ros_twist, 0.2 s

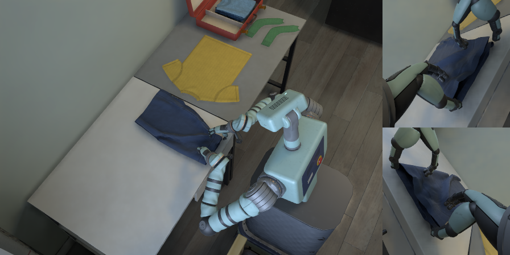R 461 -34 167, 17 6 -98, 92 34 18, 57, tips 12 4 104, 18 74 105, 3 74 105. L 459 95 166, 17 -6 -98, -92 33 -19, 57, tips 13 -4 105, 18 -74 106, 4 -74 105. Base. Camera -47 842 1955, 31 -41 -86, -85 -53 -6

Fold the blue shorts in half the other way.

right_twist: {linear: {x: 0.001, y: 0.003, z: -0.052}, angular: {x: 0.00, y: 0.00, z: 0.00}}
right_gripper: {position: 0.058}
right_thumb: {thumb_x: 0.000, thumb_y: 0.000, thumb_z: 0.000}
right_index: {index_x: 0.000, index_y: 0.000, index_z: 0.000}
right_middle: {middle_x: 0.000, middle_y: 0.000, middle_z: 0.000}
left_twist: {linear: {x: 0.008, y: 0.000, z: -0.052}, angular: {x: 0.02, y: 0.04, z: -0.01}}
left_gripper: {position: 0.057}
left_thumb: {thumb_x: 0.000, thumb_y: 0.000, thumb_z: 0.000}
left_index: {index_x: 0.000, index_y: 0.000, index_z: 0.000}
left_middle: {middle_x: 0.000, middle_y: 0.000, middle_z: 0.000}
cmd_vel: {linear: {x: 0.000, y: 0.000}, angular: {z: 0.00}}
